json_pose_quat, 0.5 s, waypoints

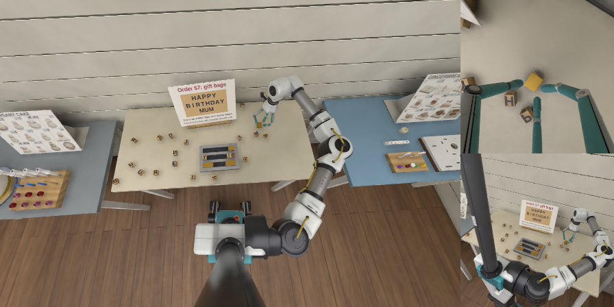R 663 -201 49, -1 7 -100, 6 -100 -7, 32, tips 0 -37 199, 13 8 200, -13 7 200. Base. Camera 119 -8 918, 36 1 -93, 1 -100 0
{"arm": {"position": [0.663, -0.201, 0.049], "rotation": [0.035, -0.999, -0.028, 0.002], "gripper": 0.032, "thumb": [0.000, -0.037, 0.199], "index": [0.013, 0.008, 0.200], "middle": [-0.013, 0.007, 0.200]}, "base": [0.000, 0.000, 0.000]}

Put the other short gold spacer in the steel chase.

{"arm": {"position": [0.668, -0.201, 0.041], "rotation": [0.034, -0.999, 0.002, 0.001]}}
